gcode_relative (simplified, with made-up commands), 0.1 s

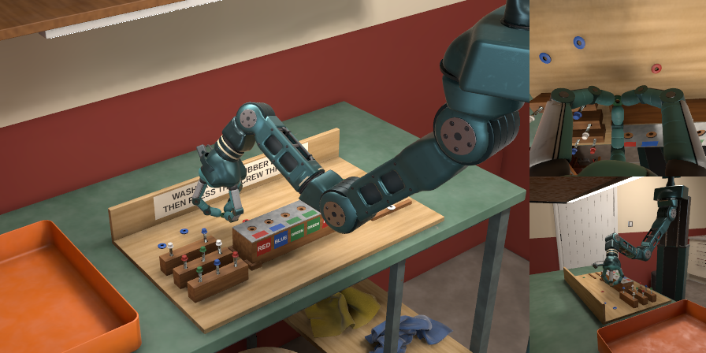R 607 -91 70, 1 0 -100, -86 -51 -1, 13, tips 0 -14 136, 13 7 136, -13 8 136. Base. Camera -156 1149 987, 41 -77 -49, -88 -47 -1

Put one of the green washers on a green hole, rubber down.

G91 G1 X-19.6 Y-9.1 Z10.7 A-0.1 B0.0 C-2.8 S0.0
